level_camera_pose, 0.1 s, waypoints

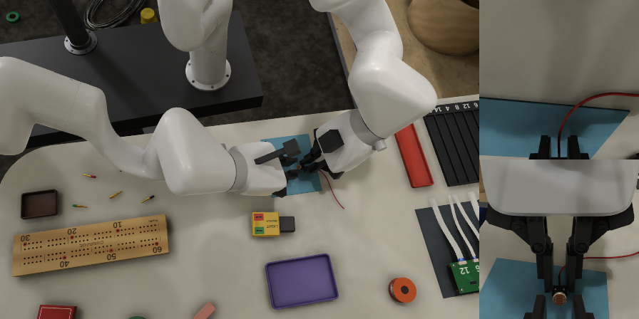R 147 762 269, 78 57 25, 30 0 -95, 20. L 205 769 287, -44 88 -14, 30 0 -95, 12. Camera 814, 6 93 35, 100 -6 0
R537690317578557525530500405020 L551692322456588486530500405012

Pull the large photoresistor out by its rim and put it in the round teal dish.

R538691317578558524530500405020 L551692322457589486530500405000
